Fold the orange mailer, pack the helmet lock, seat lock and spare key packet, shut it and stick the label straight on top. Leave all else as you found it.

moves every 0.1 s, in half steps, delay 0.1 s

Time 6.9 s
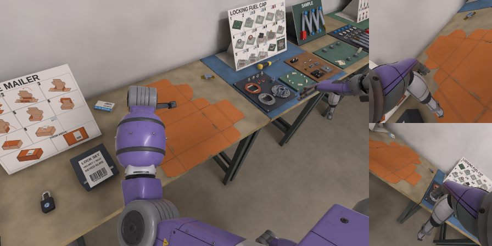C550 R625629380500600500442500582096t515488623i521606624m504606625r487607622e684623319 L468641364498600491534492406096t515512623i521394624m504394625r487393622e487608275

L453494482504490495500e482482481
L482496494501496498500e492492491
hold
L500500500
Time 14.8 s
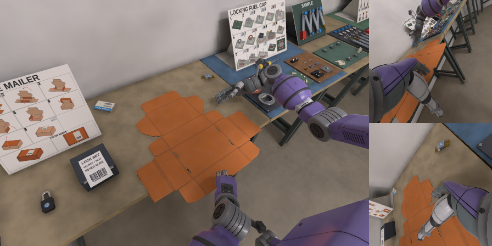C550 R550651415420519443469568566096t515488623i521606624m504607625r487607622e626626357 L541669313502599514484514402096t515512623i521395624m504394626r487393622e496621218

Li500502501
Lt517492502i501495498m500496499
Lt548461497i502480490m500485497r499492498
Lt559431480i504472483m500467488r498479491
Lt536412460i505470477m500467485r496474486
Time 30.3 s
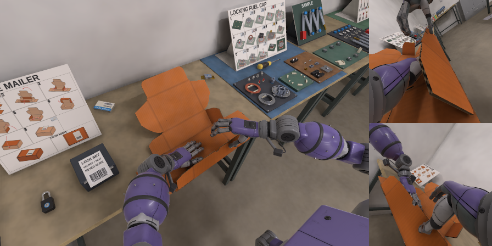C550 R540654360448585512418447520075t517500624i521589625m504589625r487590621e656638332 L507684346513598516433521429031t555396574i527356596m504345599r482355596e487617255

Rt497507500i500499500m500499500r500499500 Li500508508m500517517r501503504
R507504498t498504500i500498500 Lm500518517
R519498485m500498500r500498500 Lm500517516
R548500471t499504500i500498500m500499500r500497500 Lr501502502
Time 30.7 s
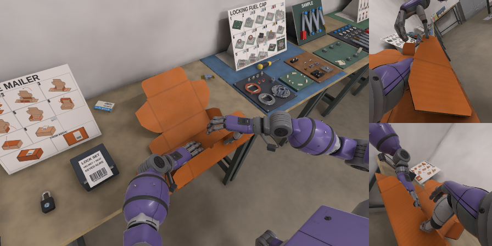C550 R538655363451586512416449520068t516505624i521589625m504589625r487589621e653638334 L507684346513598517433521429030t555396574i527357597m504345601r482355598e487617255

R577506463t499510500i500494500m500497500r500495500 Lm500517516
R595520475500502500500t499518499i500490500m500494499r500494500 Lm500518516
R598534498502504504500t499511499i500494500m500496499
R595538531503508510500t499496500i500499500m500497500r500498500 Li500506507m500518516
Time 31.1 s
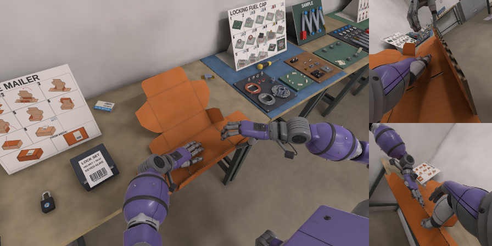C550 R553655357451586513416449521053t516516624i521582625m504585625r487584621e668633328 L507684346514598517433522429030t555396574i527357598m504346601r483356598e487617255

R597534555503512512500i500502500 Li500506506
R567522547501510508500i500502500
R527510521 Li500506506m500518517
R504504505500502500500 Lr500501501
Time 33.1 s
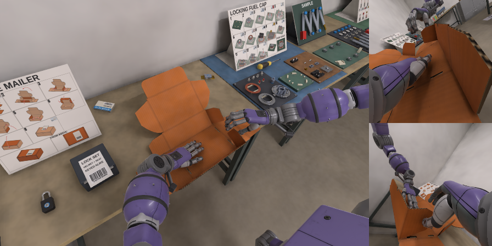C550 R552654368427567489434426489047t514515624i521577625m504577625r487577621e660599367 L507684346514598517433522429030t555396574i527357597m504346601r483355598e487617255

R481514440494464518500 Li500504504r500500499
R487518442495468509500t501502500
R492514461498478503500 Lr500499498
R496506482500490500500t502501500 Lr500499498
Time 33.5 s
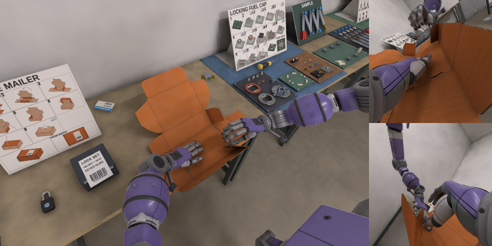C550 R549655356424558470446418479044t514518624i521577625m504577625r487577621e653602368 L507684347514598517433522429029t555396574i527358598m505347602r483356599e487617255

R500500503501502498500t502500500 Li500503503r500499498
R506494522500512497500 Lr500499497
R520486553502526494500t501499500 Lr499499497
R540482569502536494500t501498500 Li500502503m500522519r499500497
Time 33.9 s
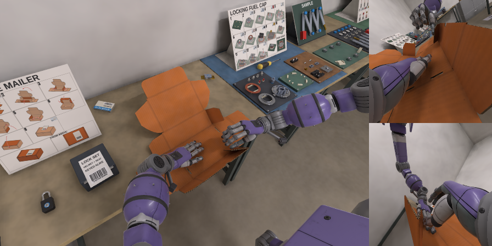C550 R549655356425558469446419478044t515519624i521577625m504577625r487577621e653602368 L507684347514598517433522429029t555396574i527357598m504346602r483356599e487617255

R576488559501530498500 Lr499500497
R602498538499518504500t500499500 Lr500502499
R607512532498514506500 Li500504504r500497495
R603530534498516506500 Li500505505r500498500
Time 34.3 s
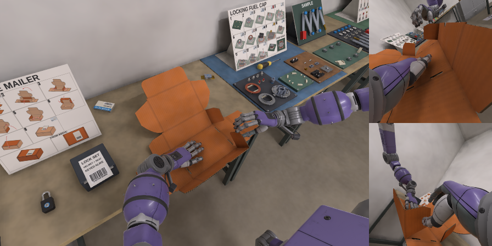C550 R564653368421560485442420489045t516517624i521577625m504577625r487577621e668597363 L507684346514598517433522429030t555396574i527356597m504346601r482356596e487617255

R595552538500516503500 Li500504504m501523520r500498500
R581570540500516500500 Li500503503m501524520r500501503
R555582537500512500500e476540499 Lr500502503
R526578538500508500500
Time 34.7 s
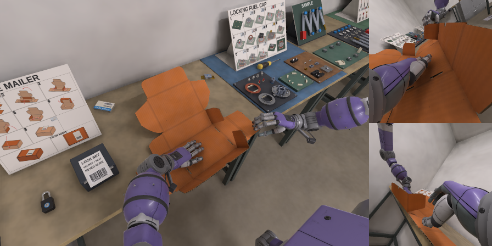C550 R584662376418557495443418496045t516517624i521577625m504577625r487577621e674598359 L507684346514598517433522429030t555396574i527357597m504346601r482354595e487617255

R493548545 Lm501524520
R471516544
R476500527t499500500
R490500510 Lm501525521
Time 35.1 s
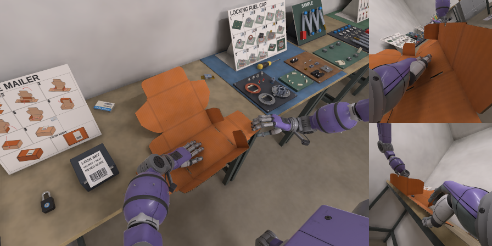C550 R585672385418557497443418498045t516517624i521577625m504577625r487577621e666606360 L507684346514598517433522429030t555396574i527357597m504346601r482355597e487617255

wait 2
Lr501500500
hold
Lm501526521
Li500502503
R497502500 Lr500501500
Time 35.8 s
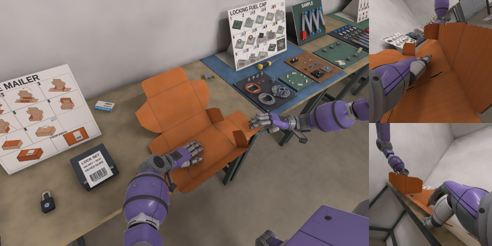C550 R584672386418557498443418498045t515517624i521577625m504577625r487577621e665606360 L507684346514598517433522429030t555396574i527357597m504346601r483355597e487617255

hold
Li500502502
Lm501526521
R494478501499494504500
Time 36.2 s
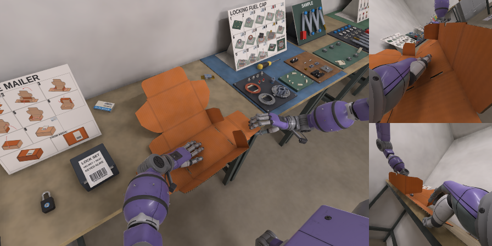C550 R584672386418557498443418498045t515517624i521577625m504577625r487577621e665606360 L507684346514598517433522429030t555396574i527356597m504346601r483355597e487617255

R488446499498484509500 Lm501527521r500500501
R476424504498474509500
R467422510499470504500 Lm501527522
R456424514499468502500 Li500502502
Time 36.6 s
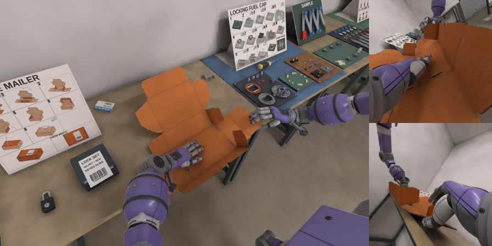C550 R581661385416553486448415491046t515516624i521577625m504577625r487577621e665602362 L507684346514598517433522429030t555396574i527357597m504346601r483355597e487617255

R447428512500468500500
R439436506500468500500e449478534
R435444503500470500500 Lr499500500
R433448491500472500500t500502500
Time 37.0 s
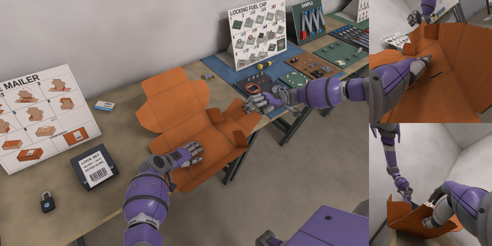C550 R570646386422553467451415479047t515515624i521577625m504577625r487577621e658597368 L507684346514598517433522429030t555396574i527357597m504346601r483355597e487617255

R433456476500474500500t500503500 Lm501528522
R433466463500480500500 Li500502502
R430474456
R431486452497496500500
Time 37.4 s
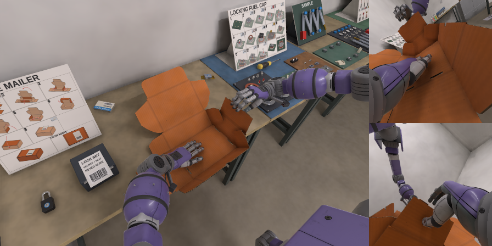C550 R556637380429554455455416471046t515516624i521577625m504577625r487577621e647594373 L507684346514598517433522429030t555396574i527357597m504346601r482355597e487617255

R431498452t500502500
R445504463e476504504 Lm501528522
R470504480500502500500t500501500i500501500m500501500r500501500
R495488496505510494500t501500500i500502500m500502500r500502500
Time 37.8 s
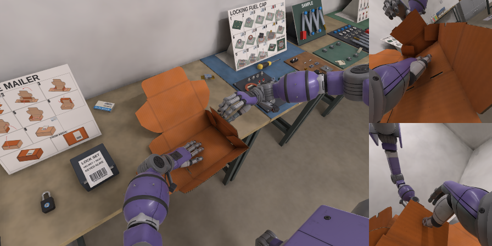C550 R544636371429553454455415471046t515517624i521577625m504577625r487577621e642595374 L507684346514598517433522429030t555396574i527357597m504346601r482355597e487617255

R515466507508522483500t501500500i500501500m500501500r500501500
R527446514511534476500t501496500i500504500m500504500r500504500
R532440515512540471500t500495500i500503500m500503500
R524456511509530479500
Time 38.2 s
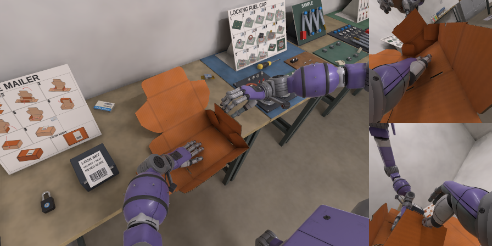C550 R547629372430565470440424476051t515514625i521580625m504580625r487580621e653587373 L507684346514598517433522429030t555396574i527357597m504346601r482355597e487617255

R509480507505514491500t500497500
R499498504t500499500
Rt500501500
Rt500501500
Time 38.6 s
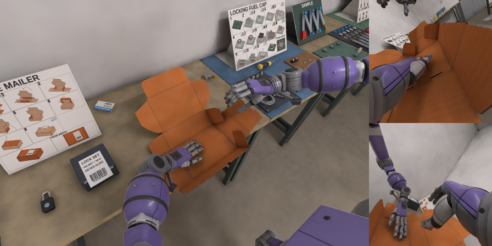C550 R549625374432571480432429480055t515511625i521581625m504581625r487582621e662580371 L507684346514598517433522429030t555396574i527357597m505346601r482355597e487617255

hold
R498504499t500499500i500502500m500502500r500502500
R503524470500514490500t500497500i500503500m500503500r500503500 Li500501502
R509550433502532481500t500499500i500502500m500502500r500502500
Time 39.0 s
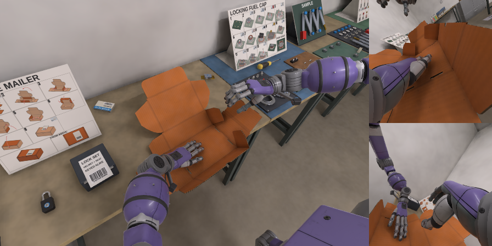C550 R549625373432571480432430480056t515511625i521582625m504582625r487583621e662581371 L507684346514598517433522429030t555396574i527357597m504346601r482355597e487617255

R513554424503536480500t500495500i500504500m500504500r500504500
R513548437502528481500t500496500 Li500501500
R510540452499522484500i500503500m500503500 Li500501501
R507538455500520487500r500502500 Li500501500
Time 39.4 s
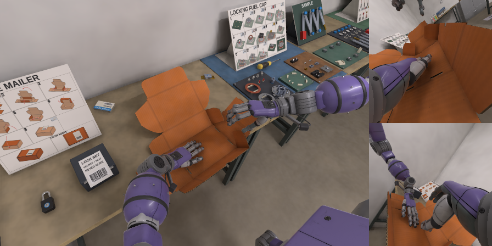C550 R552636359441580496420441497065t515507625i521586625m504586625r487587621e670588365 L507684346514598517433522429030t555396574i527356597m504346601r482355597e487617255

R508544451503524490500t500497500i500503500m500503500r500503500e515570461 Li500502502
R509554449502530494500i500503500m500503500r500503500e510576455
R506558454501534498500t500497500i500503500m500503500r500503500e505588441
R496568472504534508500t500496500i500504500m500504500r500504500e501606420
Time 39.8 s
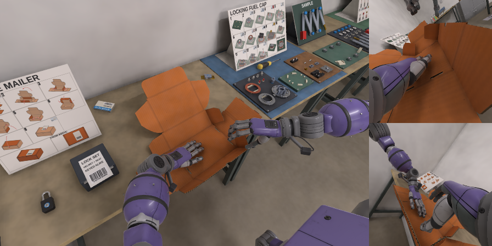C550 R555648348446584509417446515071t515504625i521590625m504590625r487591621e673608353 L507684346514598517433522429030t555396574i527357597m504346601r482355597e487617255

R486572492503534512500e494608409
R473560515499534502500t500495500i500505500m500505500r500504500e468580447 Li500502502
R460534535492530484500r500503500e439544503
R453518544488526470500t500495500i500505500m500505500r500505500e420522542 Li500502503
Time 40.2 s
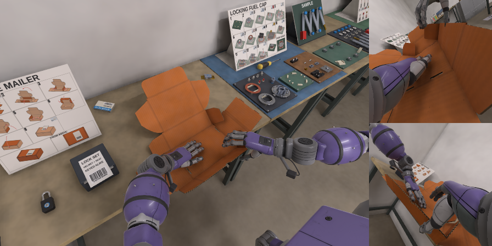C550 R550659351450584521424446535082t515498625i521595626m504595625r487595622e667624343 L507684346514598517433522429030t555396574i527357597m504346601r482355597e487617255

R457514540483522464500
R475514519478520460500t500496500i500503500m500504500r500504500 Li500502502
R493518499475518460500t500496500i500503500m500504500r500504500
R499522492474516462500t500496499i500503500
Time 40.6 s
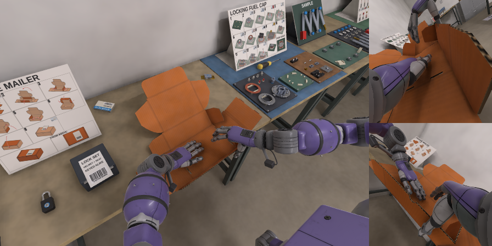C550 R545662355474596515419470551092t515493624i521600625m504599625r487600622e654626350 L507684346514598517433522429030t555396574i527357597m504346601r482355597e487617255

R496522492474516462500i500503499m500504500r500504500
R494520495474518462500 Li500502503
R494520495476516466500i500501500
R497526498488510480500i500501500
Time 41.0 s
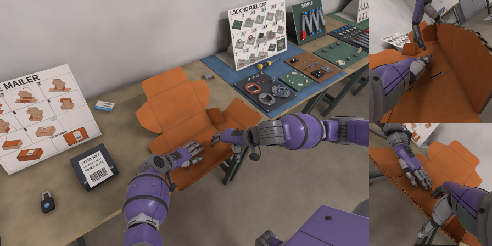C550 R546667353502600497423504564096t515490623i521603625m504604625r487604622e639628353 L507684346514598517433522429030t555396574i527357597m504346601r482355597e487617255

R497530500 Li500502502
R499528502t500501501e501502498 Li500501502
R500528503 L497520490m501527522
R502526501498500499500t501507502 L496490492
